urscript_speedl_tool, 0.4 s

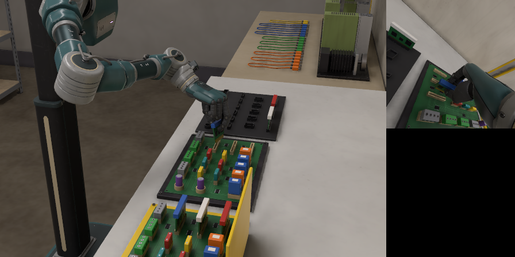R 73 616 1274, 19 96 -22, 88 -27 -39, 0, tips 16 37 124, 23 52 126, 5 52 124, -10 43 56, -22 42 51. Base. Camera 697, 0 44 90, 100 0 0

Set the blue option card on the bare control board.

speedl(in_tool([0.028, 0.026, -0.040, 0.02, 0.03, -0.04]), a=5)
rq_move(228)
set_thumb([0.000, -0.016, 0.001])
set_index([0.000, 0.019, 0.000])
set_middle([0.000, 0.018, 0.003])
set_ring([-0.001, -0.001, 0.002])
set_little([0.000, 0.000, 0.000])
set_base([0.000, 0.000, 0.000])
